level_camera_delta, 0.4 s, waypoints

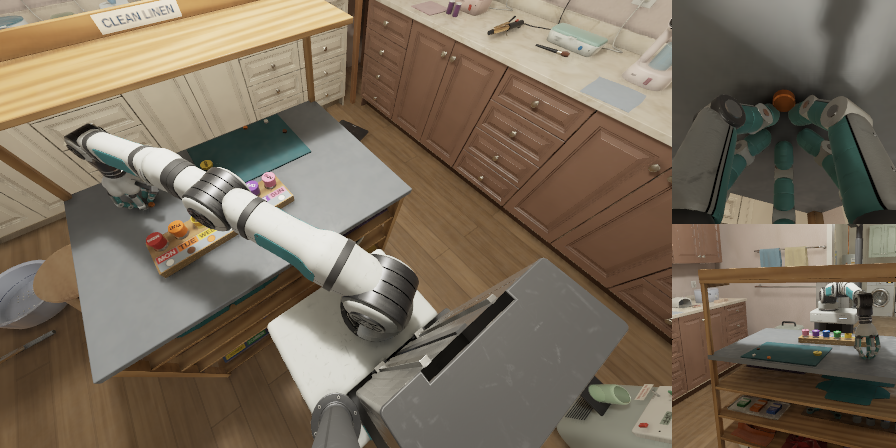R -632 658 494, -18 98 6, -94 -16 -31, 25, tips 0 -20 146, 20 -6 146, 12 17 146, -12 16 147, -19 -6 146. Base. Camera 676, 0 85 52, 100 0 0

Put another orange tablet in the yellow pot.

R543498485497500492501t500499500i500500500m500500500r500500500l500500500
